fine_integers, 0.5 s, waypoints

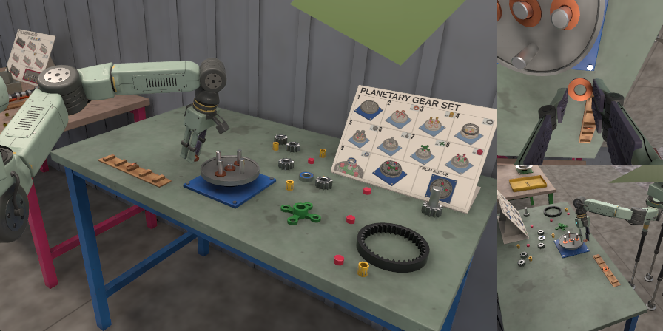R 772 -71 109, 2 32 -95, -100 7 0, 32. Base. Camera -124 -720 600, 80 42 -44, 47 -88 1
77205,-7114,10881,-19631,21152,3260,3227,0,0,0

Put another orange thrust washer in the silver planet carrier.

81660,-19511,13487,-22225,22072,162,2475,-1,1,0
